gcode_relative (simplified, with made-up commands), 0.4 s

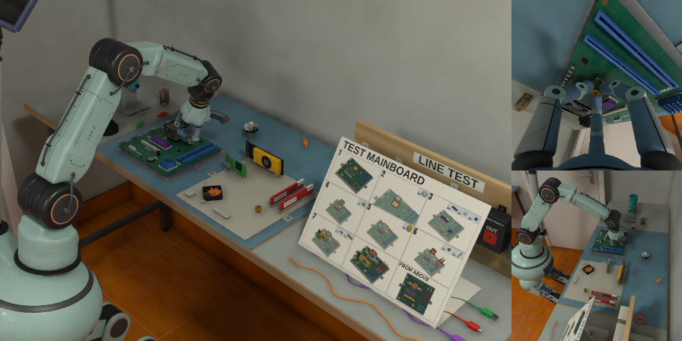R 523 144 45, 1 37 -93, -99 -9 -4, 12, tips 0 -14 146, 10 7 145, -14 8 147. Base. Camera -658 -1385 1148, 58 61 -54, 72 -69 0

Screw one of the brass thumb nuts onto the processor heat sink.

G91 G1 X-0.1 Y-1.4 Z3.5 A-1.7 B-8.7 C21.3 S20.0
M100 (thumb) 0.0 -10.4 3.2
M100 (index) 12.5 6.5 4.6
M100 (middle) -14.5 10.6 6.4
